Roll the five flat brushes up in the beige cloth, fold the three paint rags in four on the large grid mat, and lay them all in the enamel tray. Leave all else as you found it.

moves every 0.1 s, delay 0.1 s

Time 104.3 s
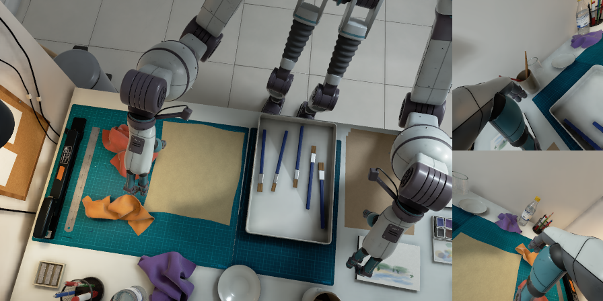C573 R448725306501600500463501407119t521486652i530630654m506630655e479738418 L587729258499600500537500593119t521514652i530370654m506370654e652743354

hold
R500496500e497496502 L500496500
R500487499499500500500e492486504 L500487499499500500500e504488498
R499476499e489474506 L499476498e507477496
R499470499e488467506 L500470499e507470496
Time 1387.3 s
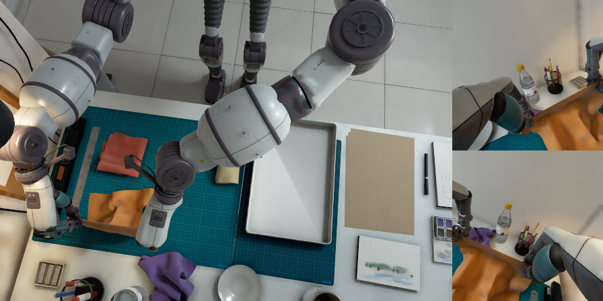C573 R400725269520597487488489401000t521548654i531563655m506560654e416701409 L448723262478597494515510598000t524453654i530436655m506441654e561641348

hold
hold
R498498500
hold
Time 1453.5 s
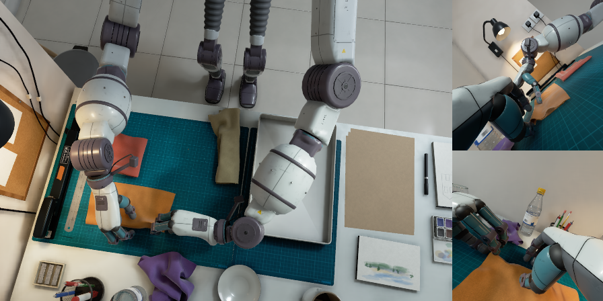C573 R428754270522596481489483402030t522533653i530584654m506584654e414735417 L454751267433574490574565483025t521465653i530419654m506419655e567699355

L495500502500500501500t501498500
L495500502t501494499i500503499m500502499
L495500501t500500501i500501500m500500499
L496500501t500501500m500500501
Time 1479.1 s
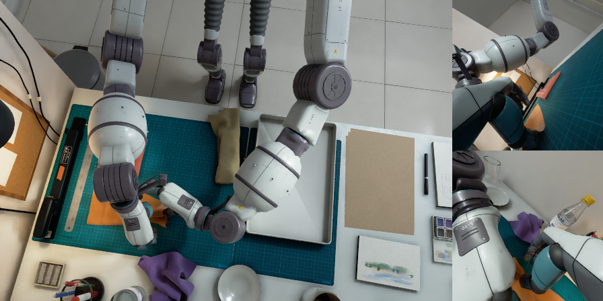C573 R444746271500598520508520402033t521531653i530585654m506585654e421719392 L444748286429570499558558443066t521485654i530399655m505399655e561698354

R494488497498501497500
R495488498498501497500
R488487501497501496500t500501500i500499500m500499500 Lt502503500
R478487505495502494500
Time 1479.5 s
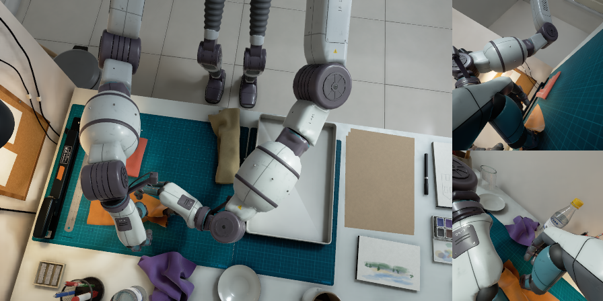C573 R442741270504598518508517402035t521530653i530586654m506586654e420718392 L444748286429570499558558443066t521485654i530399655m505399655e561698354

R469487510493503493500t501502500m499500500
R466487512493503493500t500501500i500499500m500499500
R467487512493503493500i499500500m500501500 Lt502504500
R467488511493503493500t500504499i500498500m500499500 Lt502504499
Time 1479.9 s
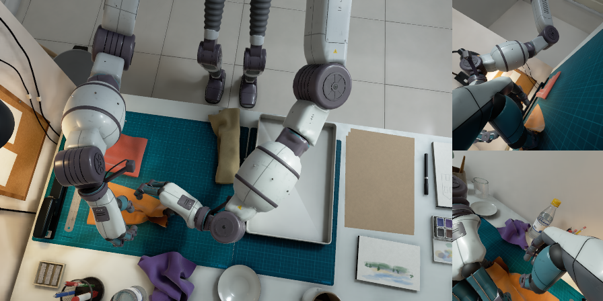C573 R431735273513599509505508400032t521532653i530585654m506585654e413722398 L444748286429570499558558443066t521485653i530399655m505399655e561698354

R474491508494502494500t500501500i500499500
R486495504t500502500i500499500
Rt501505499i500497499m500498499 Lt502503500
Rt500499500i500499500m500499500
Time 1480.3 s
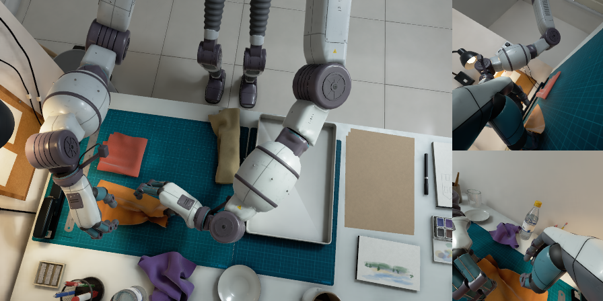C573 R421731276521598500503500400029t521534653i530583654m506584654e408724405 L444748286429570499558558443067t521486653i530399655m505399655e561698354

Ri500501500 Lt502502501
hold
Ri500501500 Lt501499501i500502500m500502500
L501502499t500498500m500501499
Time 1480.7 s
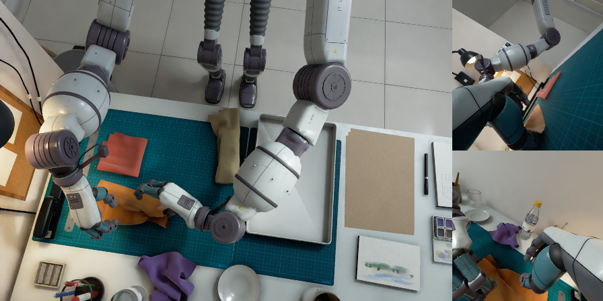C573 R421731276521598501503500400029t521533653i530583654m506583654e408724405 L444748286429570500558559443066t521485653i530399655m505399655e561698354

L502503499501499500500t500494500i499504500m500502500
L502503499501498500500t501493500i499504500m500502500
L502502499501498499500t501495500i500503500m500502500
L502502499501498499500t501495500i500504500m500504500
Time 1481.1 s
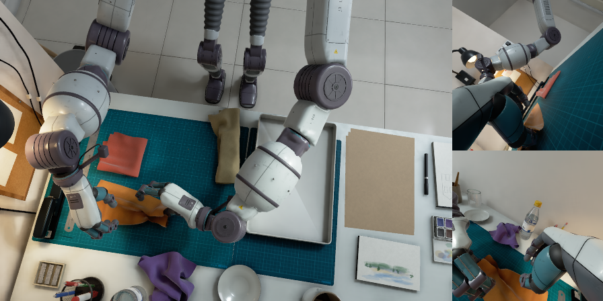C573 R421731276521598501503500400030t521533653i530583654m506583654e408724405 L445749286429570499559559445056t521479653i529403655m505401655e561698354

L503502498501498500500
L503502498500498500500t500496500i500504500m500504500
L503502498500498500500i500503500m500503500
L502502499500498500500t500496499i500504499m500504499
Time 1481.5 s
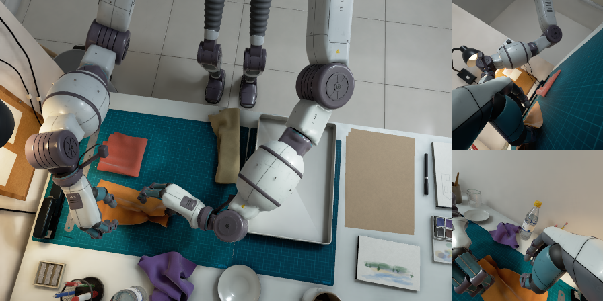C573 R421731276521598501503500400030t521533653i530583654m506583654e408724405 L446749285430571497561559447047t522474653i530407655m505406654e563699354

L502502499501498500500t500497500
L502501499501498499500t501497500i500504500m500504500
L502501499t500499500i500502500m500502500
L502502499500499500500t500497499i500503500m500503500
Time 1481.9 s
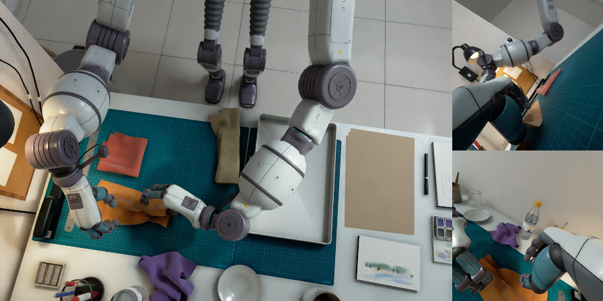C573 R421731276521598501503500400030t521533653i530583654m506583654e408724405 L447750284430571496563559449040t521470653i530411654m505409654e565699355

L502502498t500498500
L502502498t500497500i500503500m500503500
L502501499t500500501i500501500
L502502499t500498500i500503500m500502500
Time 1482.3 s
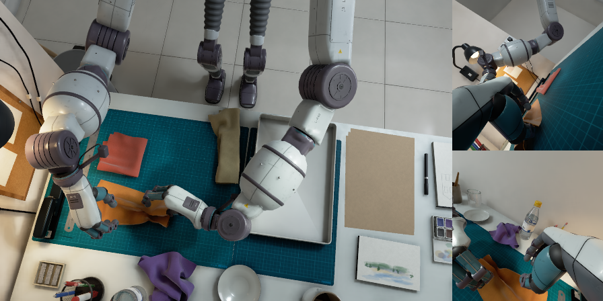C573 R421731276521598501503500400030t521533653i530583654m506583654e408724405 L448751284430571496563559450032t521466652i530415654m506413654e565700355

L502502499t500499500i500502500m500502500
L502502499t501498500i500503500m500503500
L502501499t501500500
L502502499t501499500i500502500m500502500
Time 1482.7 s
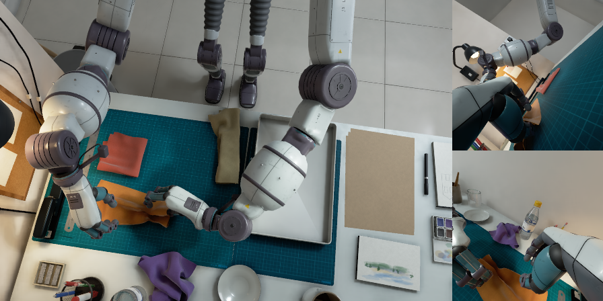C573 R421731276521598501503500400030t521533653i530583654m506583654e408724405 L449751283430571496563559449026t521463652i530417654m506416654e565700355

L502502499
L502502499t500499500i500502500m500502500
L502502499t500501500
L502502499t500500501i500502500m500502500
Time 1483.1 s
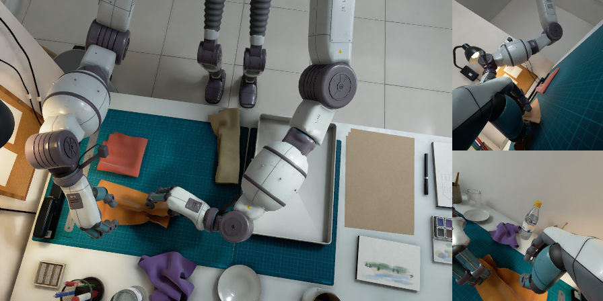C573 R421731276521598501503500400030t521533653i530583654m506583654e408724405 L449752283430571496563559449022t522461651i529419654m506418654e565700355

Lt500500501i500502500
L501501500t500500501i500502500m500502500
L501501500t501499500i500503500m500502500
Lt501499500m500502500
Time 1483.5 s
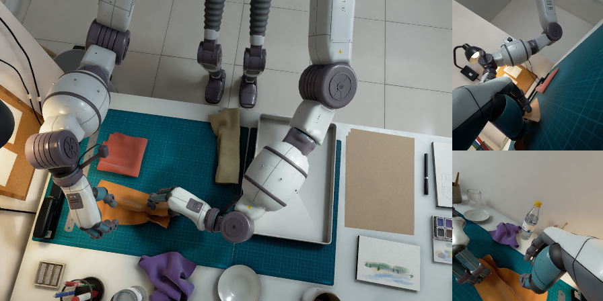C573 R421731276521598501503500400030t521533653i530583654m506583654e408724405 L450752283430571496563559449017t521458652i529422654m506420654e565700355

Lt501499500i500502500m500502500
Lt501499500i500502500m500502500
Lm500502500
Lt500499500i500502500m500502500
Lt500498500
L500500500500499500500t500500501
L500498501501498499500m500501500
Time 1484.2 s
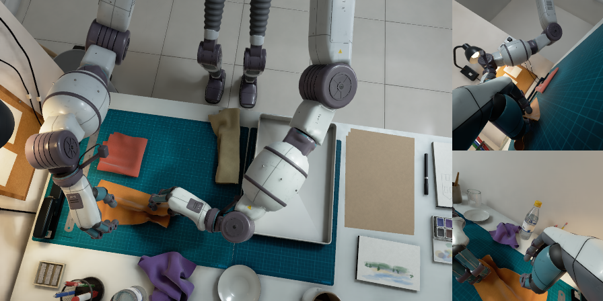C573 R421731276521598501503500400030t521533653i530583654m506583654e408724405 L450752283430571496563559449011t522456652i529426654m506424654e565700355

L500496503503496499500t500499500i500501500
L500495504504495499500m500502500
L500496505504495499500i500502500
L500495504503495499500t500498500
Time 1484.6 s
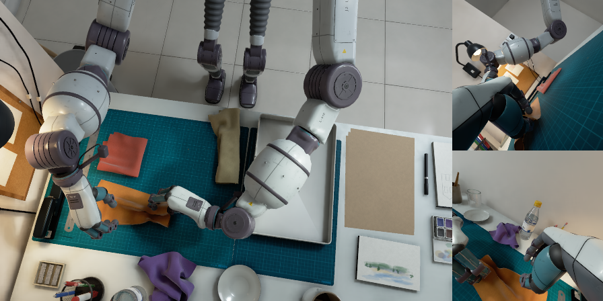C573 R421731276521598501503500400030t521533653i530583654m506583654e408724404 L450751284431573495566560455010t522456652i529427654m506425654e570701356

L500495504503495499500t500498500m500501500
L500494504504495500500t499503502i500499501m500500501
L501495504504495500500t499501501i500502501m500503501
L501495504504495499500t500498501i500504501m500504501
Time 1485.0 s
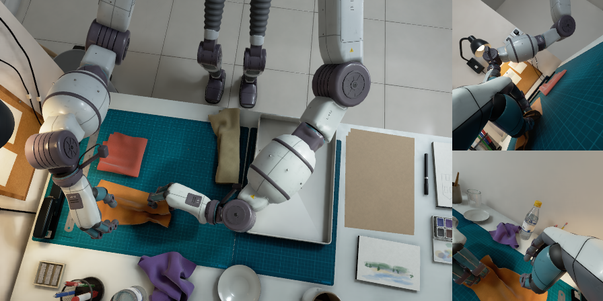C573 R421731276521598501503500400030t521533653i530583654m506583654e408724405 L450749285433574494570560463007t522455652i529428654m506426654e575701357

L500495504504495499500t500495500i500506500m500505500
L500496503503496500500t500495500i500507500m500506500
Lt500495500i500507500m500506500
L500499500500499500500t500495500i500507499m500506500
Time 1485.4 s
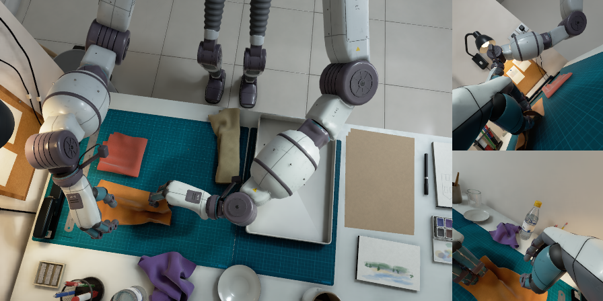C573 R421731276521598501503500400030t521533653i530583654m506583654e408724405 L450747287434575493573561471000t521453654i529432656m506431655e580701358

Lt500493499m500506499
Lt500494498i500507498m500502499
Lt501490497i500509497m500502499
Lt501488496i500511496m500502498
L500502500
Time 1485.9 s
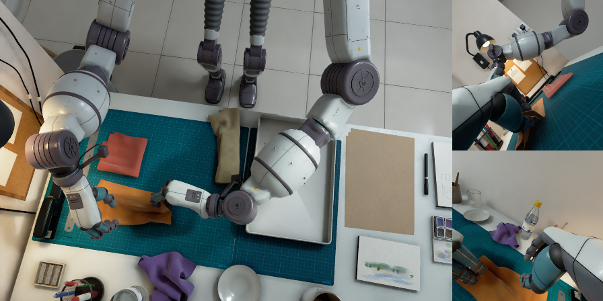C573 R421731276521598501503500400030t521533653i530583654m506583654e408724405 L450747287435575493574561472000t521453654i530435656m506437655e581701358

L501504500
L501506500500499501500i499510497
L501506500
L501506500500499501500
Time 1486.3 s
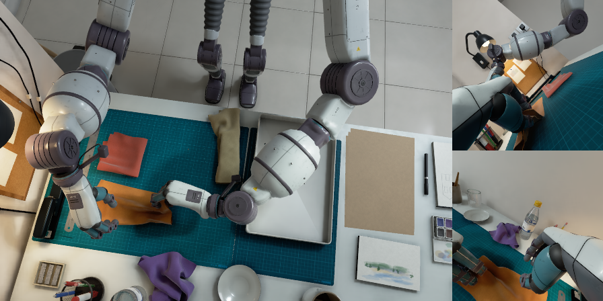C573 R421731276521598501503500400030t521533653i530583654m506583654e408724405 L451748287434575493574562472000t521452654i531435656m505437654e581702359

L501505499500499501500
L500504500t501491498i499507498m501500500
L498500501t501493498i499504498
L497498501t501499499i499495501m500495501
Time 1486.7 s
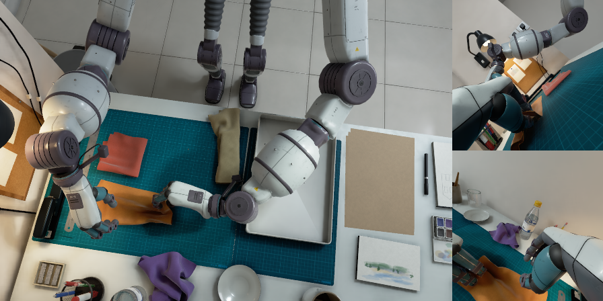C573 R421731276521598501503500400030t521533653i530583654m506583654e408724405 L451750287433574492573563473000t521452654i531435656m505437654e580704360

L497498501t501495499i499500499m500499501
L497498500t501497498i500495499m500496500
L497498500t502495499i500494500m500501500
L497498501t502499499i500491499m500497500
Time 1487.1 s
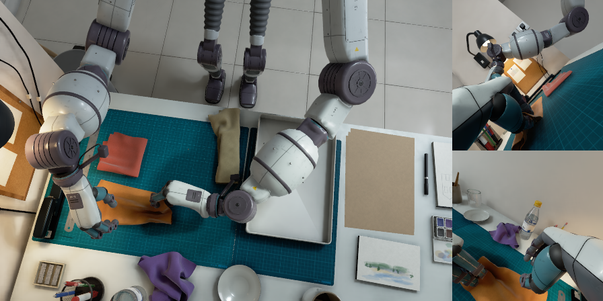C573 R421731276521598501503500400030t521533653i530583654m506583654e408724405 L450750287433574492573563473000t520454654i530435655m506434655e580704360

L497498501t502499499i500496497m500499500
L497498499500500501500t501504500i500497499m500495500
L497500497500499501500t500508500i500497500m500493500
L497501496501498501500t499511500i500494501m500490500
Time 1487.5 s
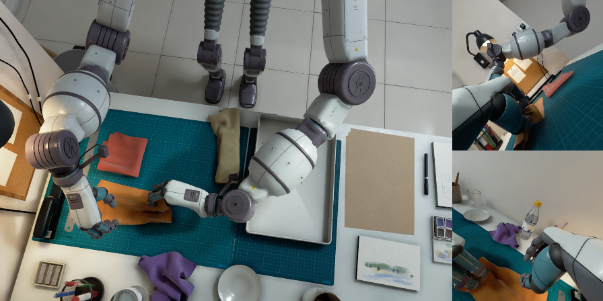C573 R421731276521598501503500400030t521533653i530583654m506583654e408724404 L448749287433574492573563473001t522451653i530428653m506432655e579704359

L496500495500497501500t499503500i500501501m500498500
L497499495500497501500t500503500i500499500m500498500
L497500496500497501500t500504500i500497500m500496500
L498500495t500506500i500494500m500493500
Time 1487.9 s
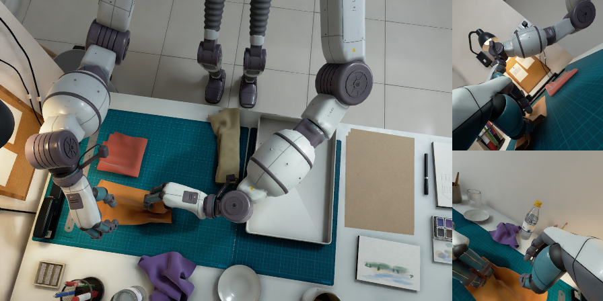C573 R421731276521598501503500400030t521533653i530583654m506583654e408724405 L447749285432573490573564475014t521459653i530425655m506425655e578704360

L498500495500498500500m500495500
L499500495500497500500
L499501496500497501500i500499500
L499500495500497501500
